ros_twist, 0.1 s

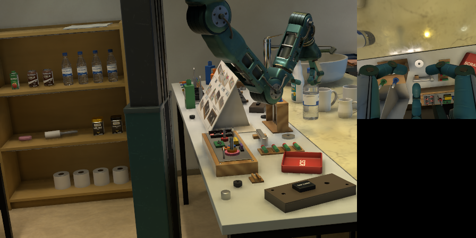R 402 319 1015, 0 0 -100, -43 -90 0, 42, tips 0 -30 137, 25 15 136, -25 15 136. Base. Camera 191 -1414 1373, -15 95 -26, 99 14 -7

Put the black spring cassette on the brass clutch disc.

twist: {linear: {x: 0.000, y: 0.000, z: 0.000}, angular: {x: 0.00, y: 0.00, z: 0.00}}
gripper: {position: 0.042}
thumb: {thumb_x: 0.000, thumb_y: 0.000, thumb_z: 0.000}
index: {index_x: 0.000, index_y: 0.000, index_z: 0.000}
middle: {middle_x: 0.000, middle_y: 0.000, middle_z: 0.000}
cmd_vel: {linear: {x: 0.069, y: 0.001}, angular: {z: 0.35}}
